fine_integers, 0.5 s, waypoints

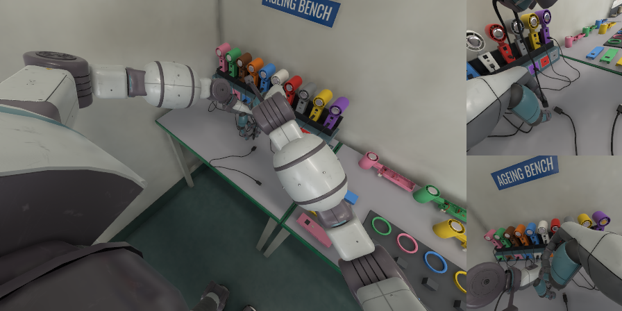R 636 282 249, 23 67 -71, 95 -32 1, 0, tips 24 45 133, 28 61 134, 9 56 79. L 638 286 62, -20 -28 -94, -82 58 0, 11, tips 21 -36 154, 23 -80 155, 8 -54 93. Base. Camera 109 39 742, 47 31 -82, 54 -84 0
63567,28190,24899,-20693,-14961,-8657,0,2381,4500,13316,2847,6062,13448,866,5564,7852,63758,28585,6190,12960,-25052,2295,1096,2096,-3587,15360,2311,-8026,15506,815,-5420,9258,0,0,0

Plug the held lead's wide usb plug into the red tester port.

63530,28208,24933,-20691,-14966,-8662,0,2589,5459,12880,3059,5226,12866,865,5566,7842,64246,28112,6425,13205,-24811,2033,18,2149,-4526,15363,2467,-7029,15519,807,-5414,9263,3,9,2
